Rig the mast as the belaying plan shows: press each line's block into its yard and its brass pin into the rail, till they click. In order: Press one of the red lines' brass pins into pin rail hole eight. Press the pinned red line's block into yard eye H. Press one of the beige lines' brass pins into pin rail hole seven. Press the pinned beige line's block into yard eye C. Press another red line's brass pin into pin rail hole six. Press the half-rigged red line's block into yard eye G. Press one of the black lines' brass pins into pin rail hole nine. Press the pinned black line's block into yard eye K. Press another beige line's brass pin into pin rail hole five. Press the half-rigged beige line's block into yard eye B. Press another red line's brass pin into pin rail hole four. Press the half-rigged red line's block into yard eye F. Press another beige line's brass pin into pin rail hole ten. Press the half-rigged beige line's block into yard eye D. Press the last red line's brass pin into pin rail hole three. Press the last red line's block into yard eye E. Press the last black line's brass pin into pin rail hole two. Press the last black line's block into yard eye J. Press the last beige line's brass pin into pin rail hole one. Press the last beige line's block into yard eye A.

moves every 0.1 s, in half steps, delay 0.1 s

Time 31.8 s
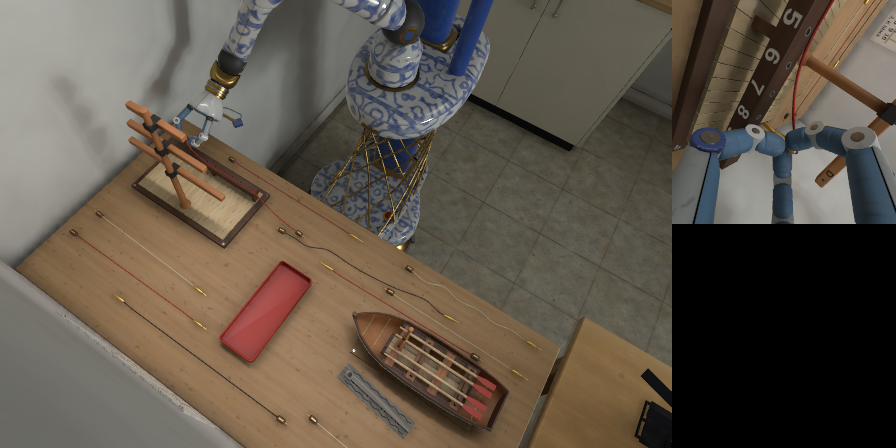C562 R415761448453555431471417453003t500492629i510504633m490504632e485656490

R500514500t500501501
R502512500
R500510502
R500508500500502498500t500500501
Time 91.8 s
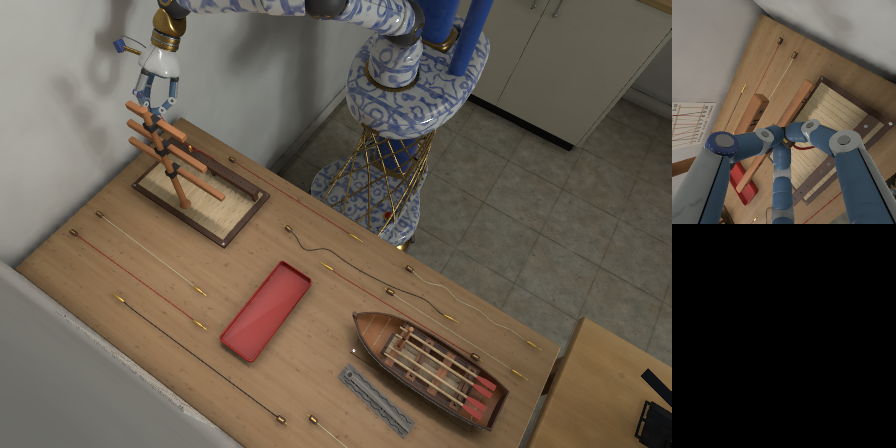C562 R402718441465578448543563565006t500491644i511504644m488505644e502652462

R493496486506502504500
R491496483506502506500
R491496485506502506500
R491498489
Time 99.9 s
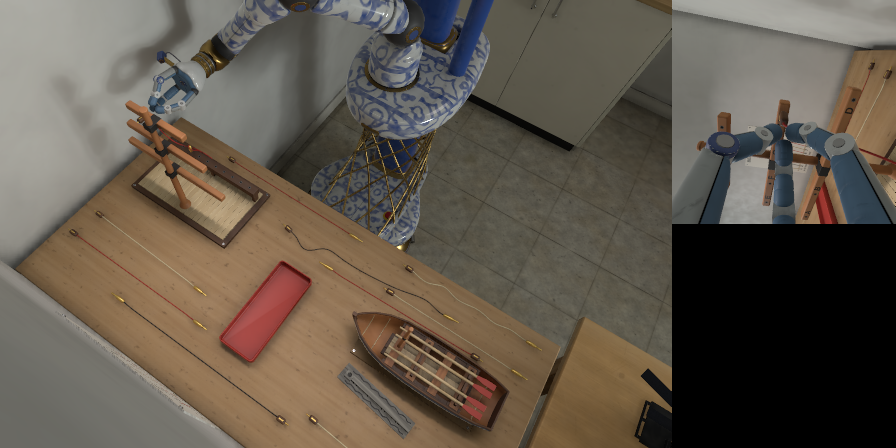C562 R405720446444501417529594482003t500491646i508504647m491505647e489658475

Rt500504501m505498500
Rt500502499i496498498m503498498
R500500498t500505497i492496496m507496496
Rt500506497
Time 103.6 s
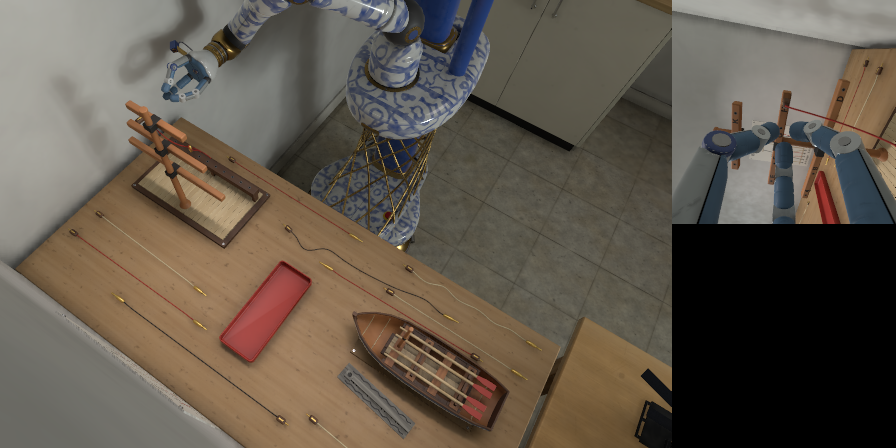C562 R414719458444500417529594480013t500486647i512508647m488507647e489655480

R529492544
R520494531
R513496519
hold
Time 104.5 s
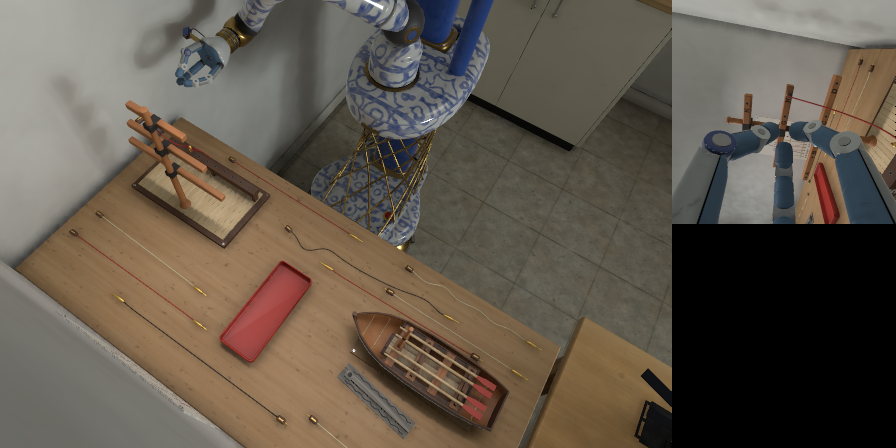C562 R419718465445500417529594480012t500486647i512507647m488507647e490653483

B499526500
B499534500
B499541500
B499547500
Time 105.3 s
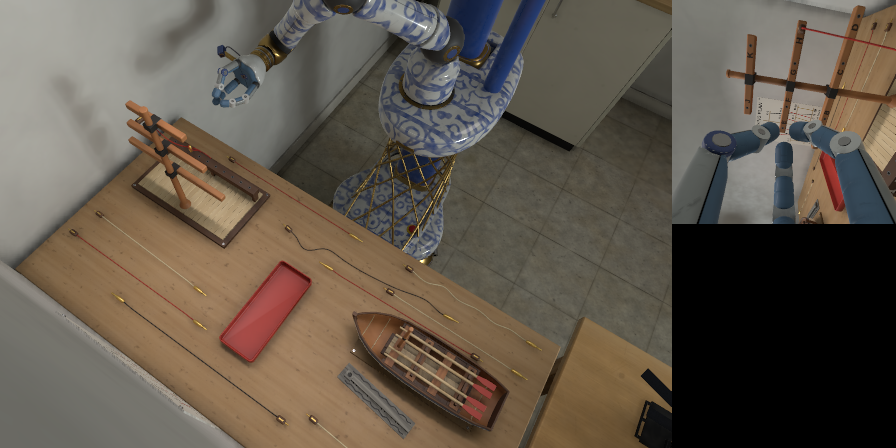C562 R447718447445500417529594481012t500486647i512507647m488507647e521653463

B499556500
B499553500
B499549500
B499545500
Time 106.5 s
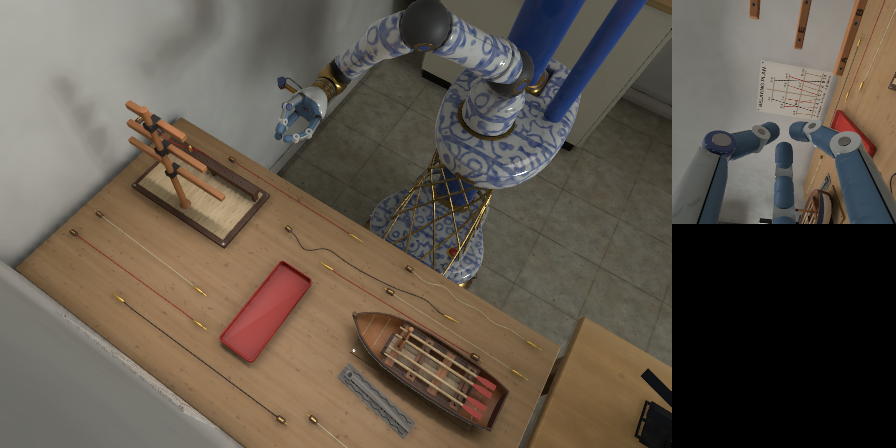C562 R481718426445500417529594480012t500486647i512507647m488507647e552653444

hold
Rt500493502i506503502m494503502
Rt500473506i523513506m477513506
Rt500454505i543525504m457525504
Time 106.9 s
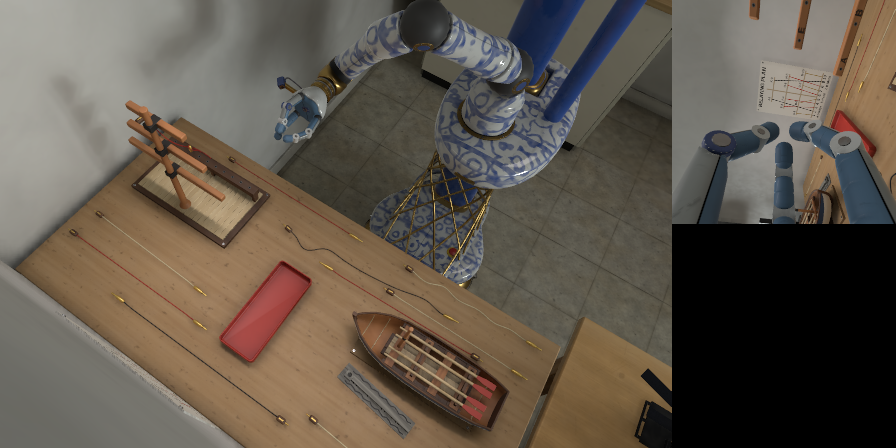C562 R481718426445500417529594481020t500482648i516509648m484509648e552653444

Rt500446499i549528498m451529498
Rt500461495i537521494m463522494
Rt500476494
hold
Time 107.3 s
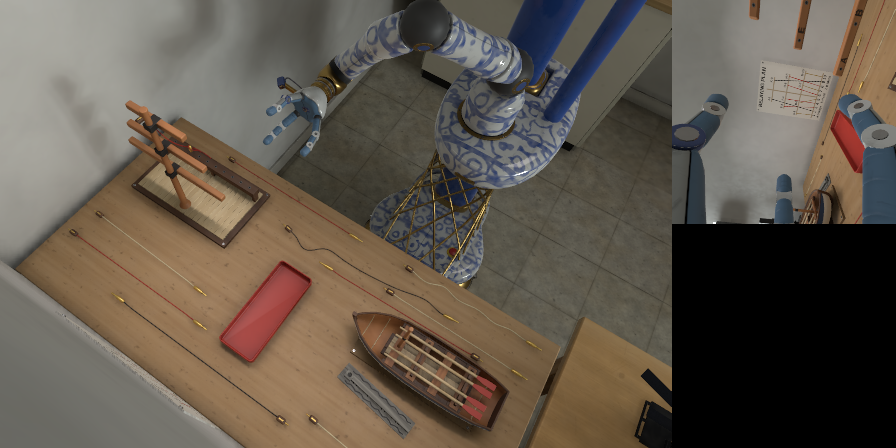C562 R481718426445500417529594481137t500424649i566538649m434539649e552653444

hold
R510502493504498500500t500504499i500500499m500500499
R521506483508498501500t500513500i495497500m506496500
R536512468514496503500t500513500i490494500m510494500
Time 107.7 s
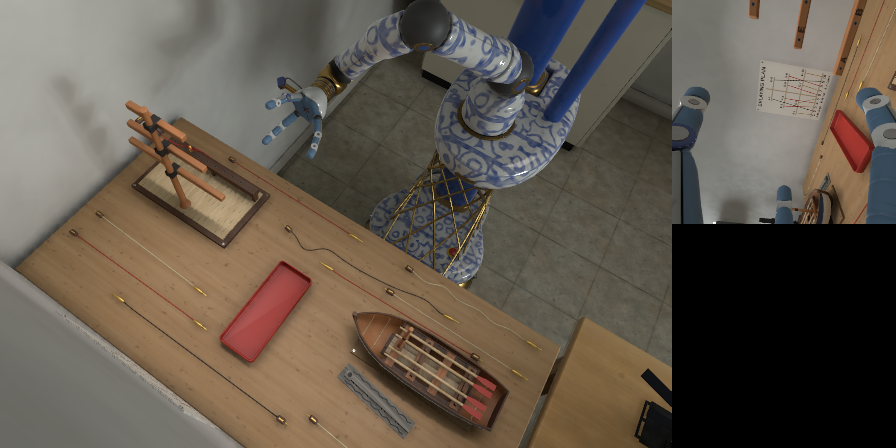C562 R483718425445502416529594483142t500420647i569540647m430540647e554652443

R551518455518492505500t500511500i490495500m510494500
R564522444524488504500t500507499i491495499m509495499e537478459
R574524435528486504500t500505500i491495500m509495500e549474453
R579526429528486506500t500504500i491494500m510494500e555472454
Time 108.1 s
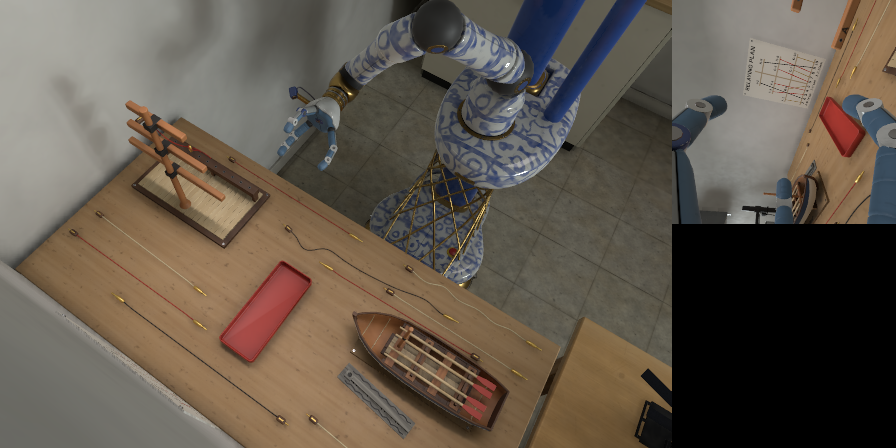C562 R494722415450512414527596498115t500435647i557533647m444533647e561647435

R581526428528484506500t500505500i490494500m510494500e559470458
R580526431528484506500t500507500i491494500m510494500e562470462
R578526431528482506500t500508500i490495500m510494500e564472466
R579528429528482504500t500508500i490494498m510494497e566474470
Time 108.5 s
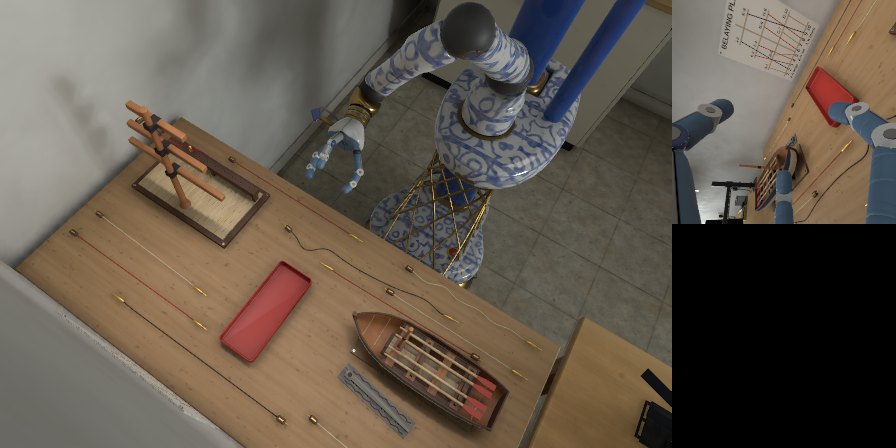C562 R511728400458528413521596521092t500442647i545526647m455526647e574642427

R579526429528480504500t500508500i490494494m510494493e566474474
R580526431526480504500t500508500i490494490m510494489
R580526431526480504500t500509499i489494488m511494489
R579528429526478506500t500511493i490494492m510494493
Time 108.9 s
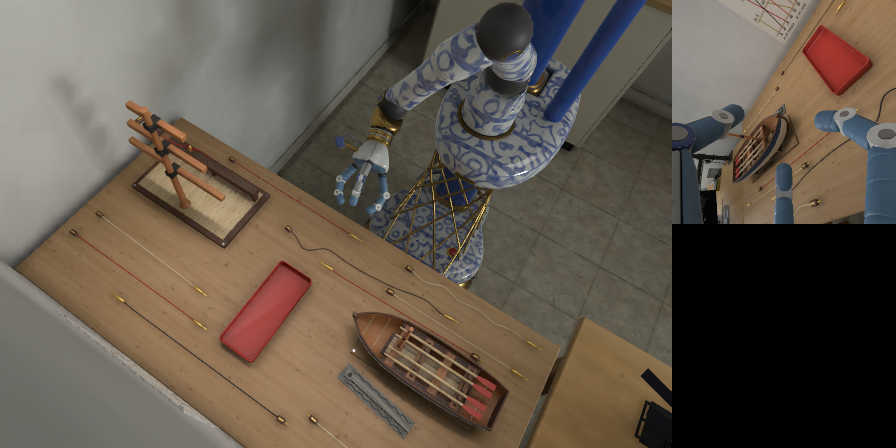C562 R529735385469543415513590542064t500452647i532518639m469518638e588637422

R581528428524478506500t500512489i491495496m509495497
R581526428524478504500t500512488i492495499
R580526431524476502500t500511492i495497499m505497499e559494486
R581526428522476503500t500508497i495497500m505497500e555498484
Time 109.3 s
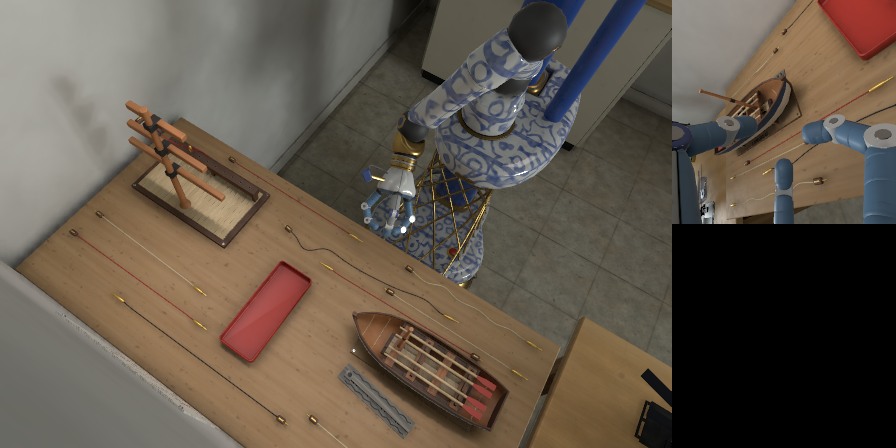C562 R546741371480557420501581558038t500468634i521512633m479512633e600634419

R579528429522476505500t500506499i496498500m504498500
R579526429520474505500t500505500
R581526428520474503500t500504500
R581528428520474501500t500502500
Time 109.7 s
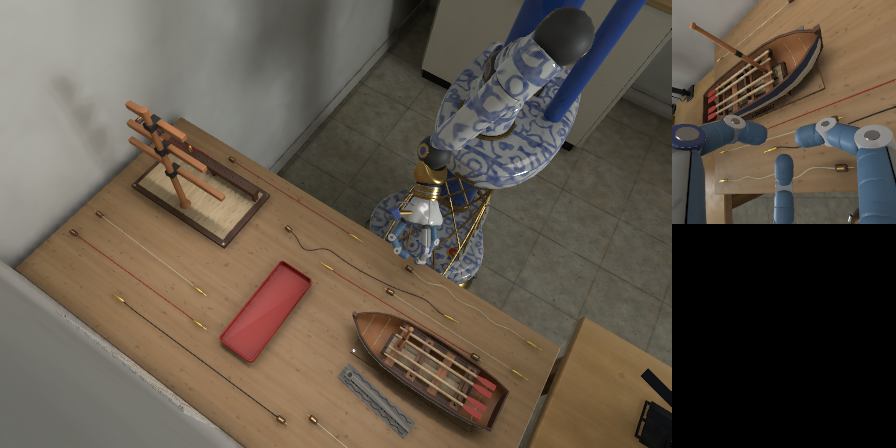C562 R563747356492569428487571569026t500476633i517510633m483510633e609635416

R580526431520474501500t500504498i495497497m505497497
R579526429520472501500t500502500i500500499m500499500e524520474
R580526431518472501500t500502500i498499499m502499499
R580528431516472501500t500501501i502501501m498501501
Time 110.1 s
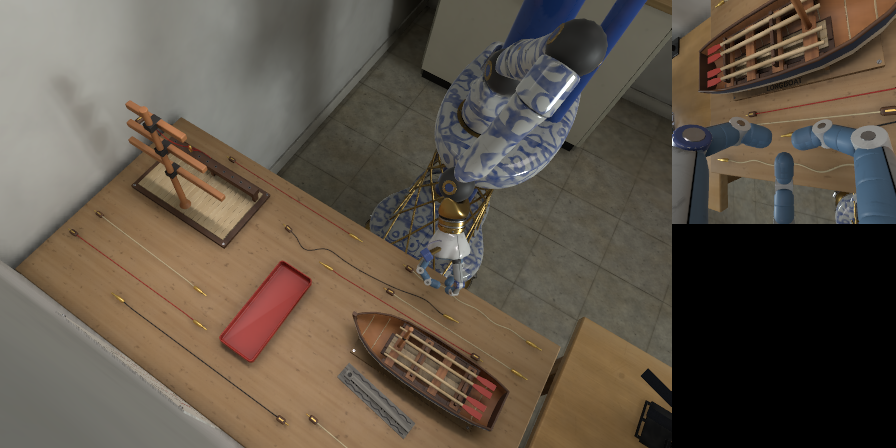C562 R580753341505579439472560575020t500480632i515508631m485508632e614639411

R580528431516472499500i502501501
R579528429516470499500t500501500e527544456
R579528429514470499500e535552454
R580528431514470497500e535558454
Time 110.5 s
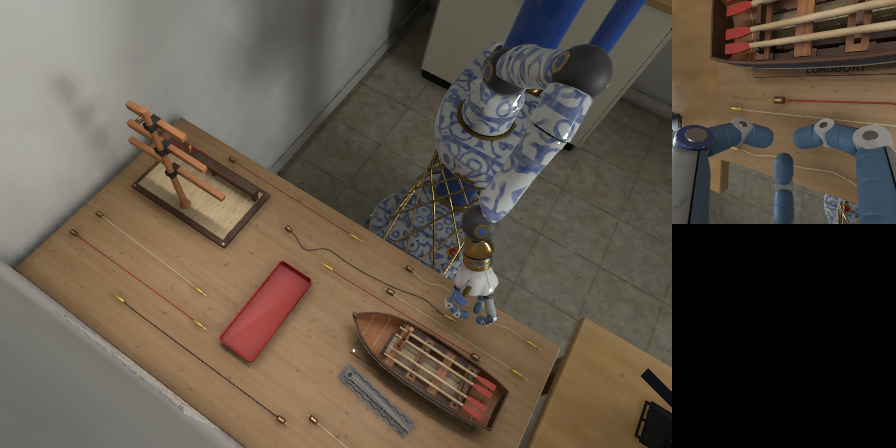C562 R597760326516585451456551574022t500481633i516509632m484509632e620648402

R578526433514472495500
R568524439512474497500
R557520448508478497500
R542514463506484498500
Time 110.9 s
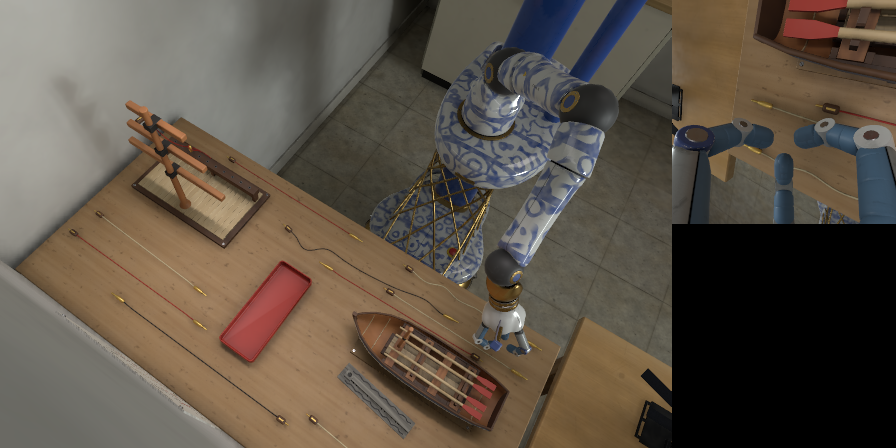C562 R613765313526589464443545569022t500481632i516509632m484509632e625661393

R526508476504490498500
R513504489
hold
R500500500498500498500
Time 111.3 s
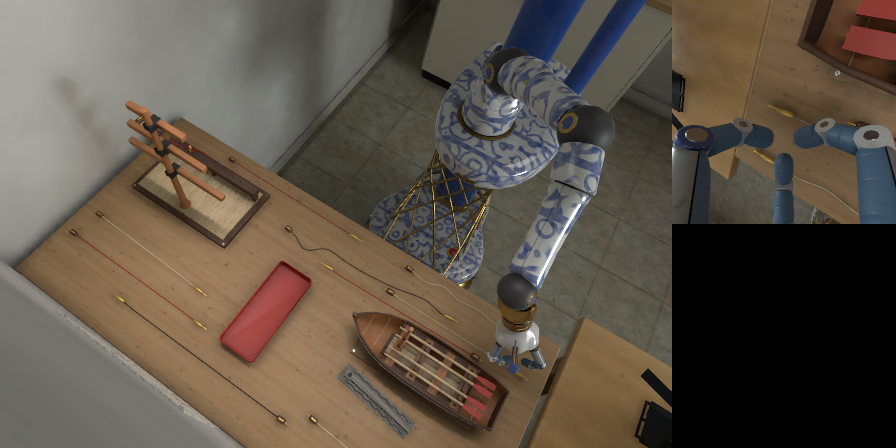C562 R618767309530590468439543566022t500481632i516509632m484509632e626665391

hold
hold
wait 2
R500498502
hold
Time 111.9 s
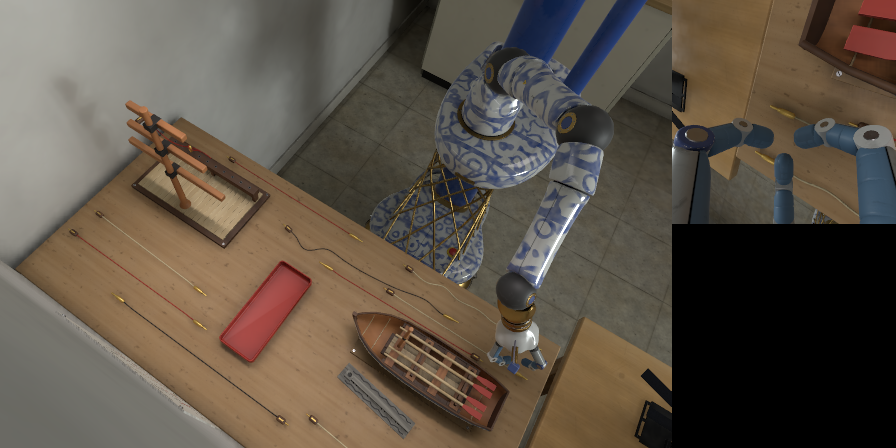C562 R618767309530590467439544566022t500481632i516509632m484509632e626665391

R500498502
hold
hold
R502512498500496500500
R505526492500492500500
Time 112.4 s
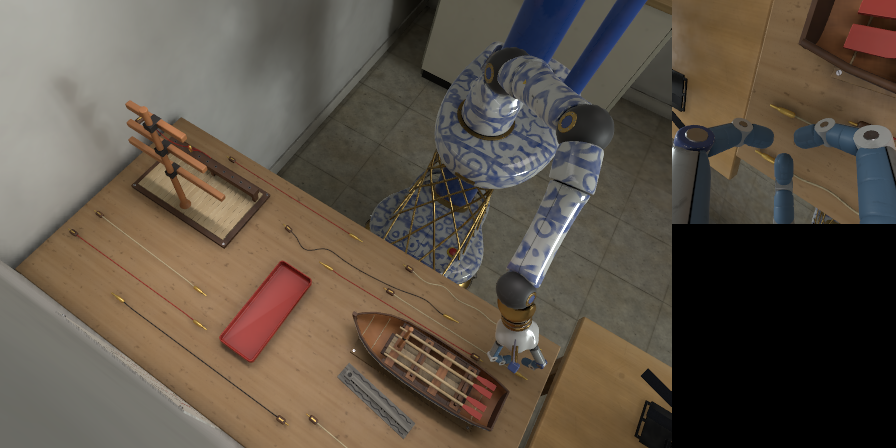C562 R618767309530590467439545565022t500481632i516509632m484509632e626665391

R511544485500488500500
R515556483500486500500
R515556483500488500500
R515548485500492500500
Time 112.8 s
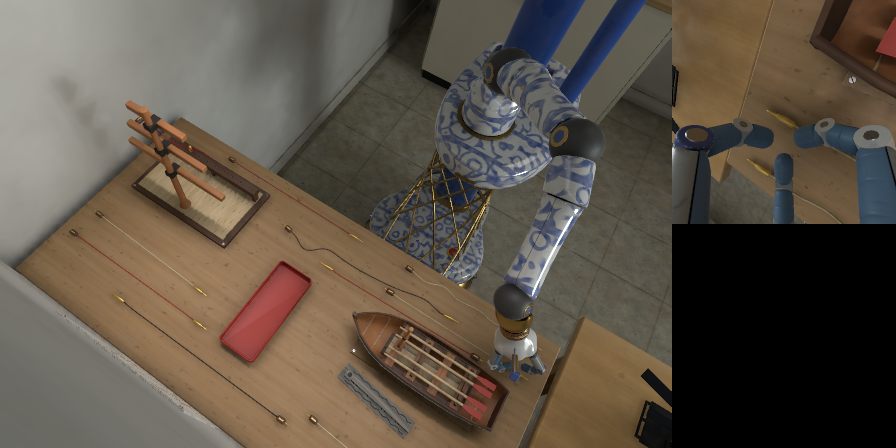C562 R621777306533590471433544560022t500481632i516509632m484509632e624676387

R513536489
R510526493
R504516496
R500508498
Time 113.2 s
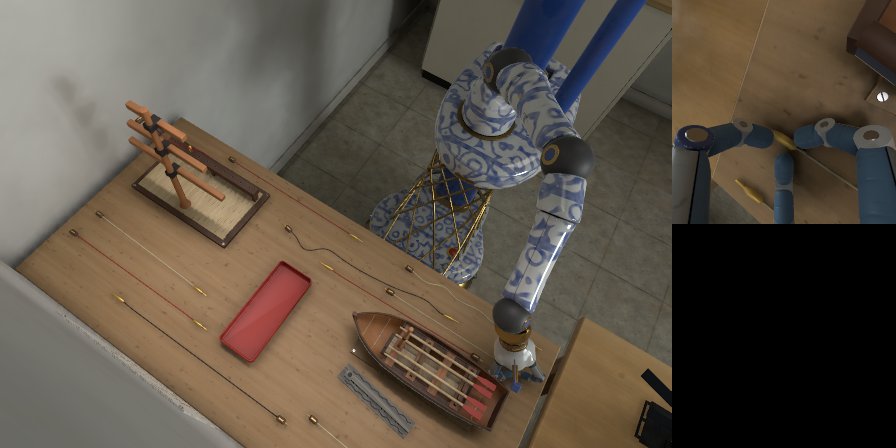C562 R623784304534590472432544558021t500481632i516509632m484509632e624681385

R500508498
Ri501502502m499502501
Rm499503502
Ri502502503
Rt500503500i500501503m501501502
R502508500t500505500i498499502m503500502
R502510500t500505500i497499501m504499501
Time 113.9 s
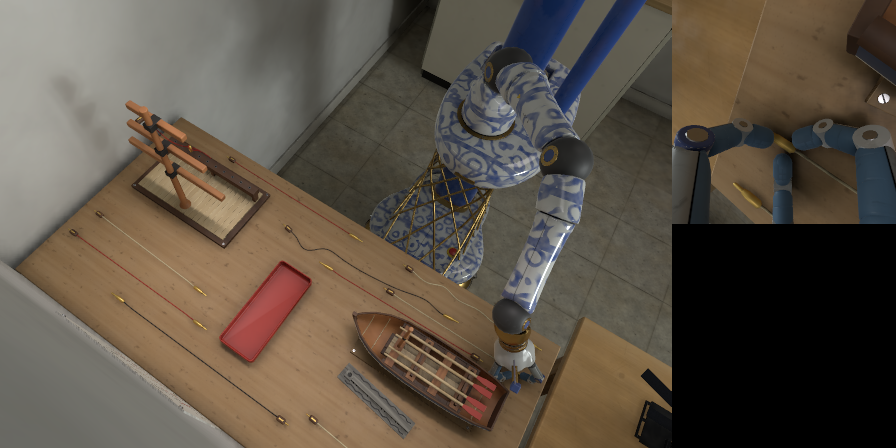C562 R623784304533590471432544558019t500483632i515508631m484508632e624681385

Rt500504500i497499501m504499501
Rt500499500i497500501m504500501
Ri497499501m504499501
Ri496499501m504499501
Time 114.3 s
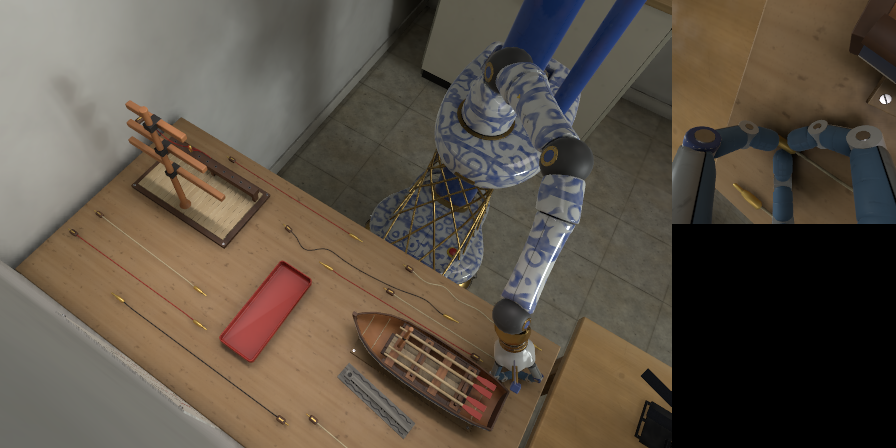C562 R623784304533590471432544558010t500485632i511505631m489505631e624682385

Ri500502501m500502501
Rt500503499i498501499m502501499
Rt500505497i496500497m504500497
Rt500504498
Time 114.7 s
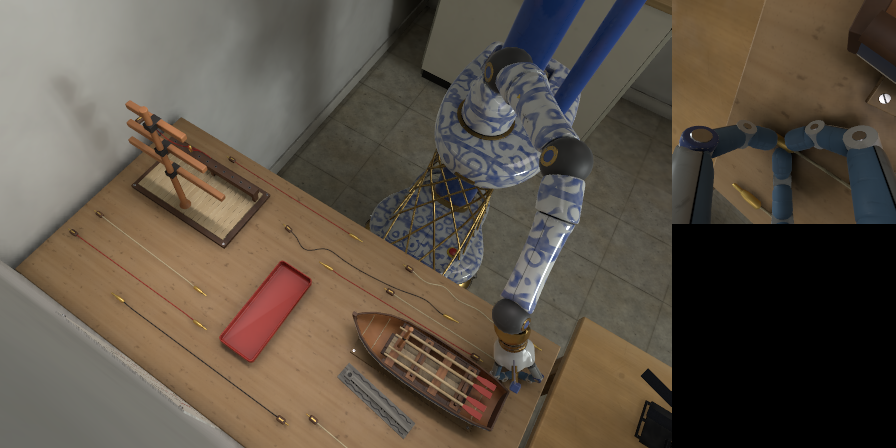C562 R623784304533590471432544558009t500485632i511504631m490504631e624682385

hold
R500506500
R500504500
R500500500
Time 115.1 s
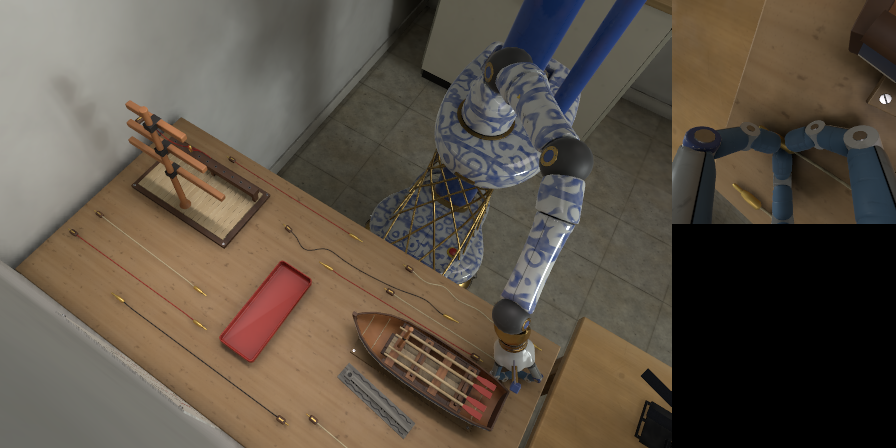C562 R623784304533590471432544558007t500488630i511504631m490504631e624682385

R500490500
R500480500m505499498e510488505
R500468500
R502462502
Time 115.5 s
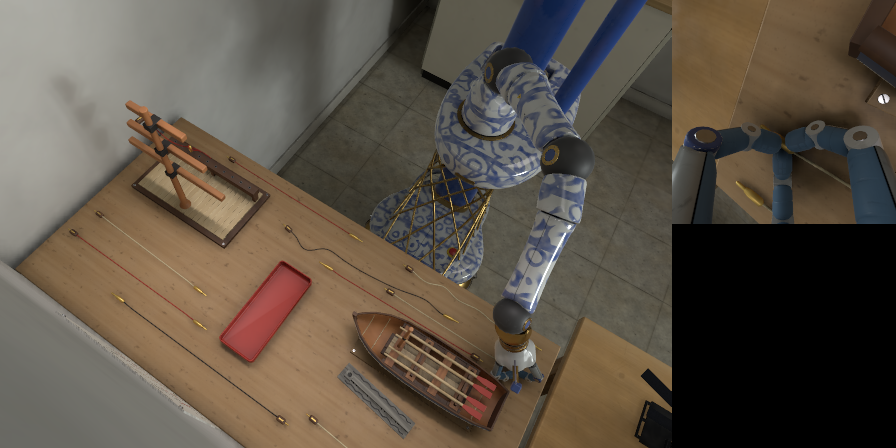C562 R623782304533590471432544558007t500488630i511504631m490504632e625679386

R500466502
R500474500
R500486500
hold
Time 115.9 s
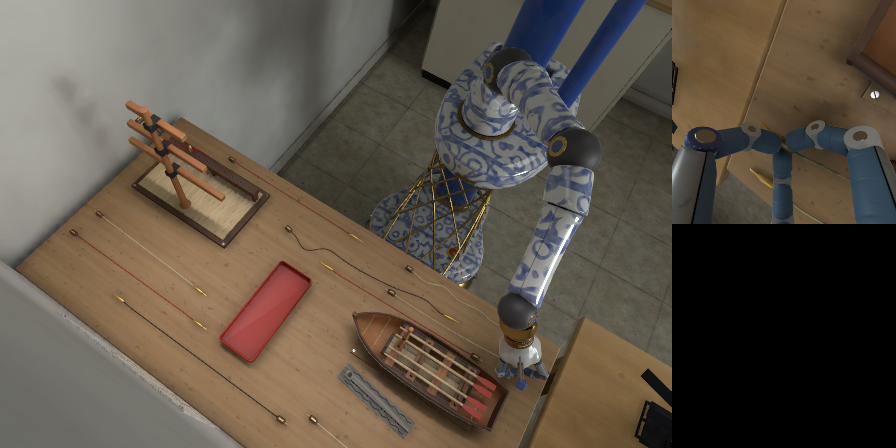C562 R624776304534590471432544558007t500488630i511504631m490504632e626676387

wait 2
Rm505499497
R498494500498496500500i495499497m505499496
R494482502496492504500
R488464507491484509500
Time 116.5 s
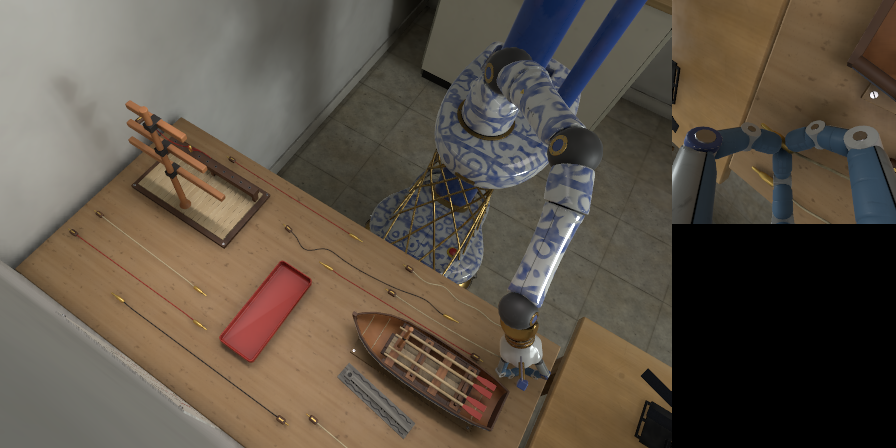C562 R623774304534590471431544557007t500489630i511504631m490504631e625674387

R485442513485472513500
R477422516481462517500
R473406518477456522500
R471400520476452524500
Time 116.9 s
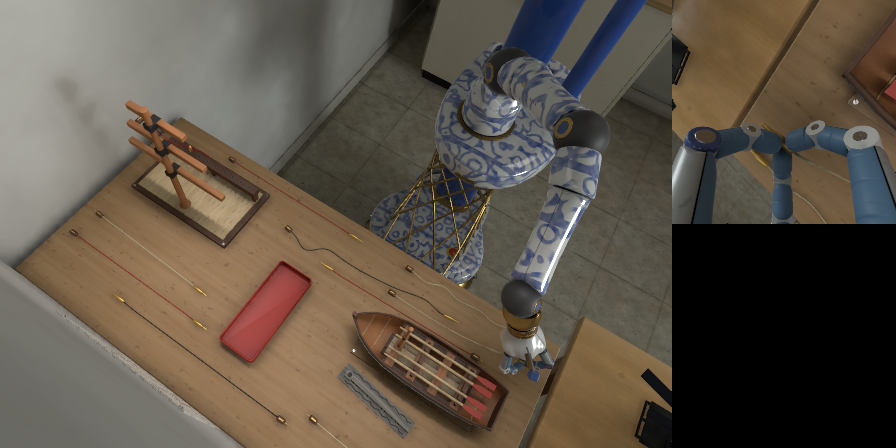C562 R619761306531589468416542535007t500489630i511504631m490504631e624661393

R471396522478450526500
R469394520478450528500i495498497e497434546
R469394520478450528500e497440548
R471396520478450528500
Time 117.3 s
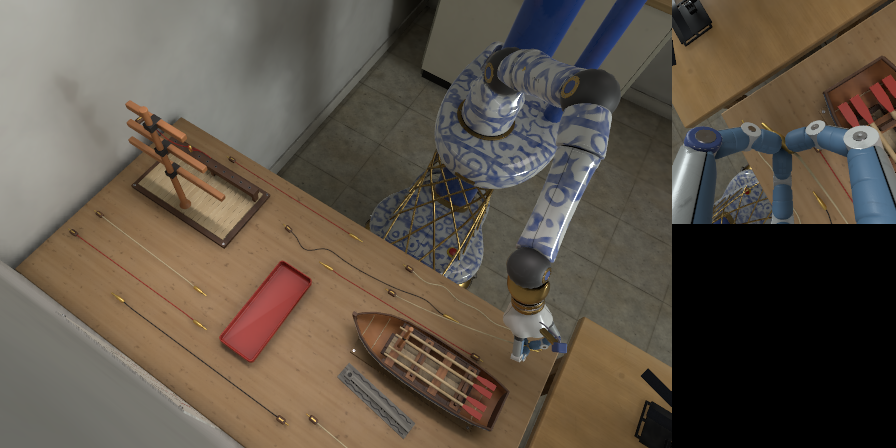C562 R613739310527589462404527496006t500489630i511504631m490504631e623646404

R469398520480450527500
R469396520480450529500
R471398520480452529500
R471396520480452531500m506499497
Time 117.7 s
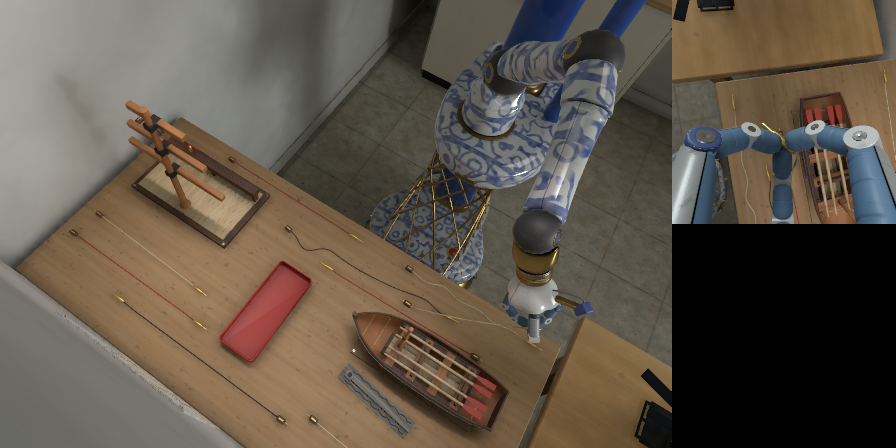C562 R607718315523588458409504458006t500489630i511504631m490504631e620636415

R469396520480450531500
R471400522482452531500
R477404522482452533500
R494416526484452533500
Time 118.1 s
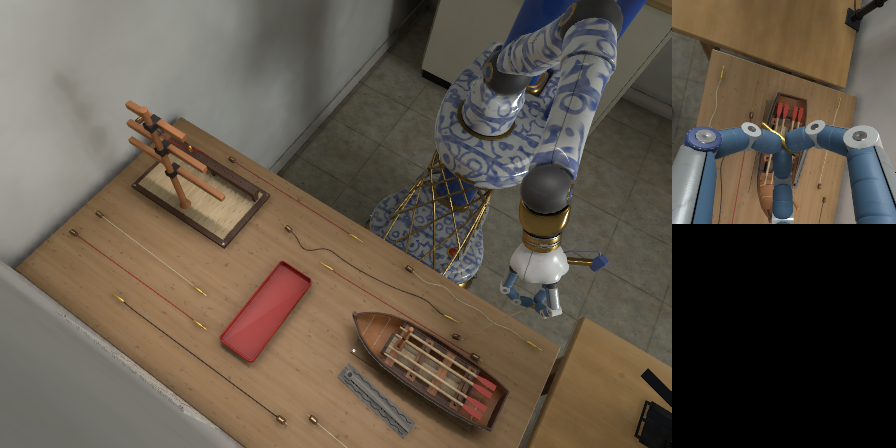C562 R600696319519586453431477431006t500489630i511504631m490504632e617629425

R512436533484452533500
R539464540484454535500
R565488548484454535500
R577502549486456533500
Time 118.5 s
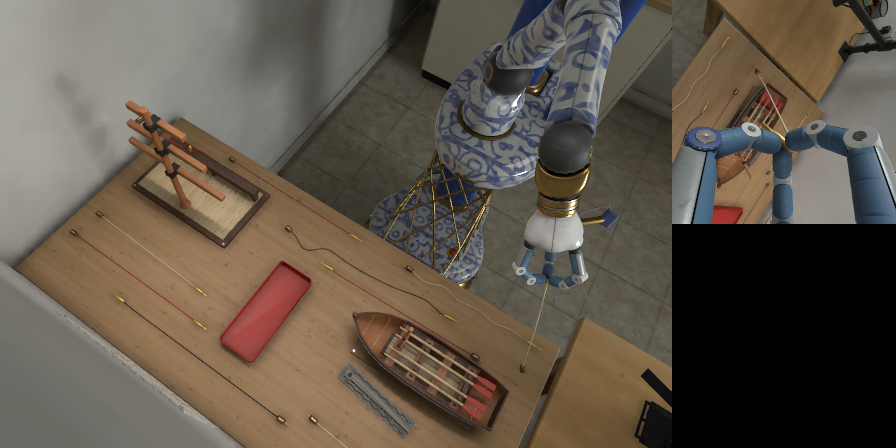C562 R605685326515584448467455417006t500489630i511504631m490504632e618623439

R575510547488460531500
R561512536492470525500
R544508525495478516500
R523504515499488510500
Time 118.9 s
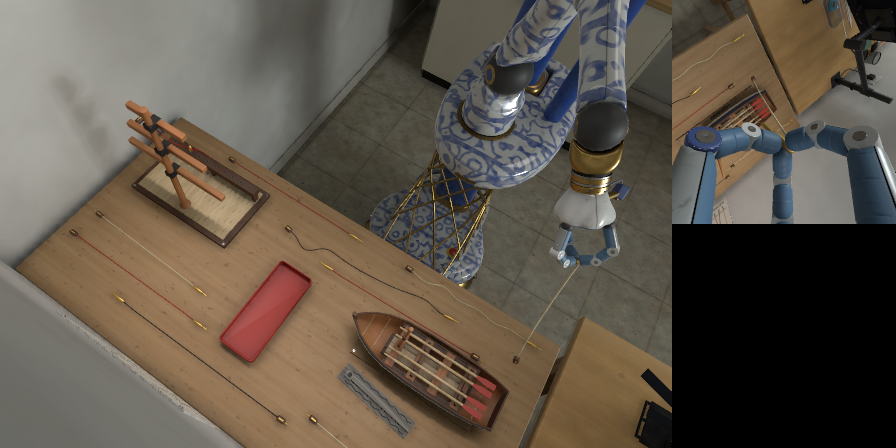C562 R619687335512582445500444417006t500489630i511504631m490504632e619619450

R509502507
hold
hold
hold
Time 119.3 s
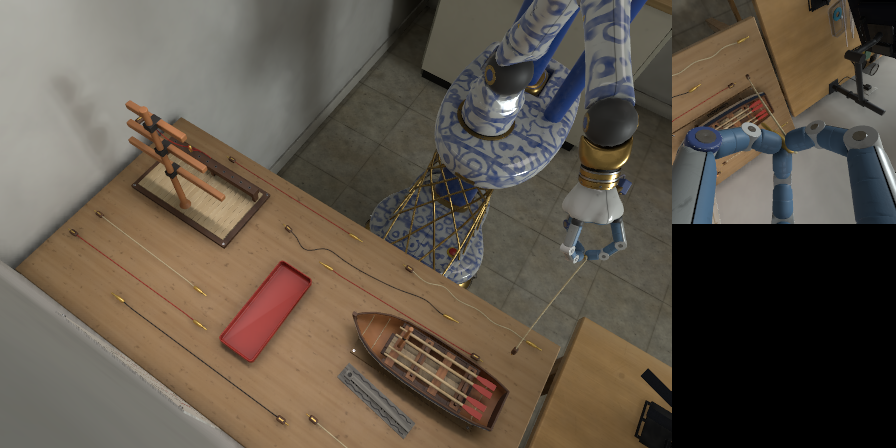C562 R621687336511583445504444417006t500489630i511504631m490504632e619619450

hold
hold
Rm506500496
B500497500
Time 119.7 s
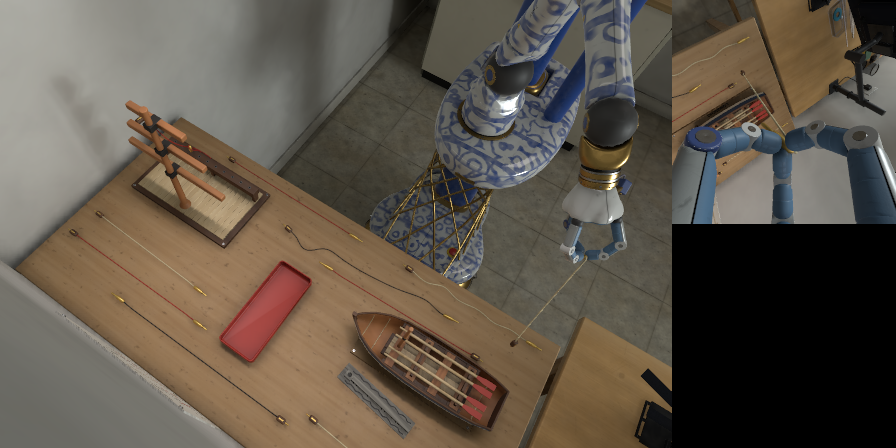C562 R621687336511583445504444417006t500489630i511504631m490504632e619619450

B500490500
B500480500
Ri494499496 B500470500
B500461500
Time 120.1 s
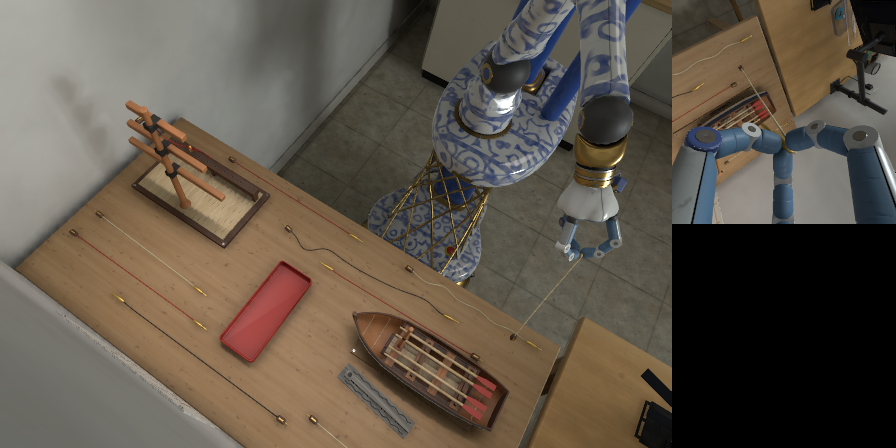C562 R617687339511583445504444417006t500489630i511504631m491504631e613619454

Rm505499496 B500454500
B500449500
B500445500
B500441500
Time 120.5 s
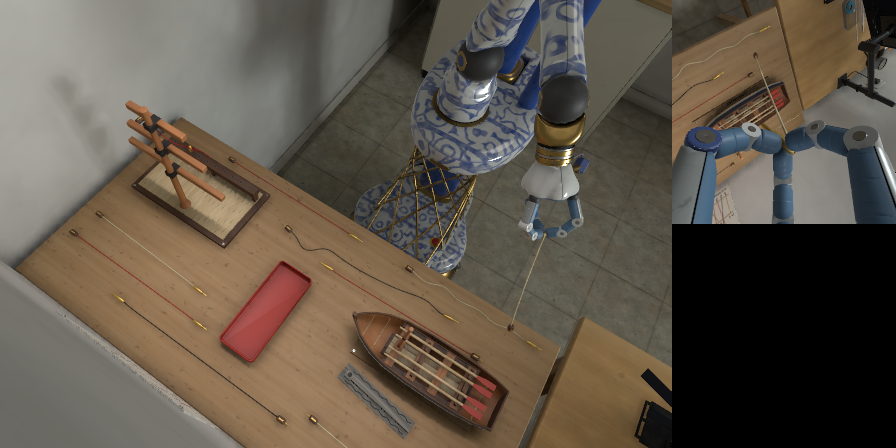C562 R600687350511583445504444417006t500489630i511504631m490504631e595619466

B500440500
B500441500
B500443500
B500448500
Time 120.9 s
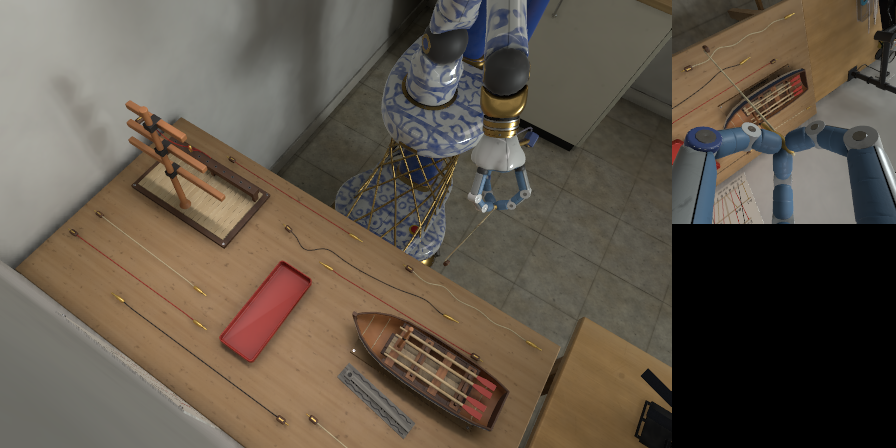C562 R579687364511583445504444417006t500489630i511504631m490504631e575619480

B500452500
B500459500
B500468500
B500477500
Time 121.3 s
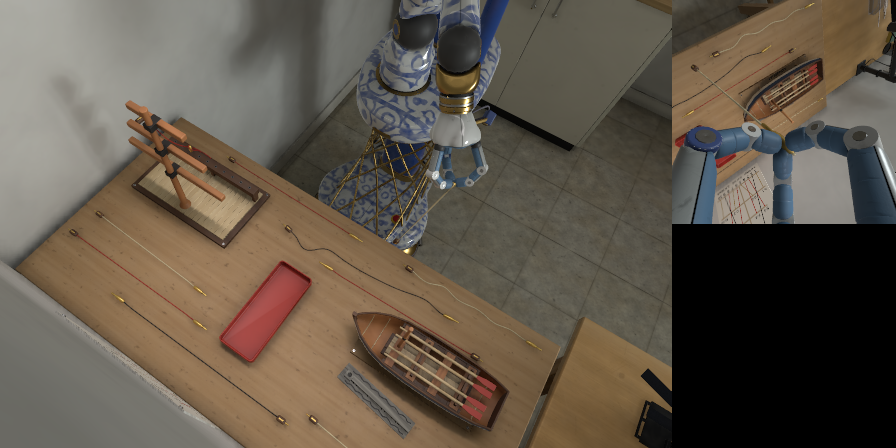C562 R563687374511583445504444417006t500489630i511504631m490504631e560619489

Rt500500501 B500486500
hold
hold
hold
